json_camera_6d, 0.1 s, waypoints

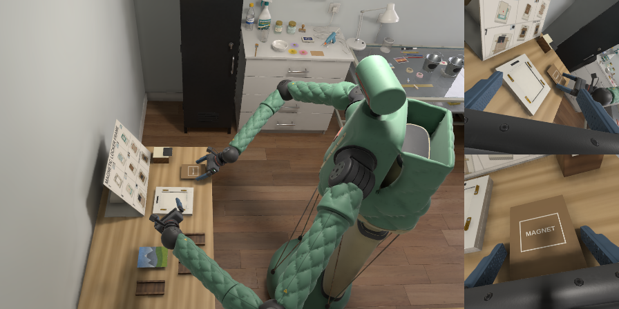R -184 84 2043, -84 40 37, -5 -74 67, 110. L -283 240 1649, -24 -41 88, 77 -63 -8, 110. Camera 1609, 7 -67 -74
{"right": {"position": [-0.184, 0.084, 2.043], "rotation": [-0.543, -0.540, -0.643, -0.053, -0.742, 0.668], "gripper": 0.110}, "left": {"position": [-0.283, 0.240, 1.649], "rotation": [-0.584, -0.661, -0.470, 0.774, -0.628, -0.079], "gripper": 0.110}}

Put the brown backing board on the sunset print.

{"right": {"position": [-0.184, 0.084, 2.043], "rotation": [-0.542, -0.537, -0.647, -0.062, -0.742, 0.668], "gripper": 0.095}, "left": {"position": [-0.283, 0.240, 1.648], "rotation": [-0.587, -0.659, -0.470, 0.772, -0.631, -0.081], "gripper": 0.110}}
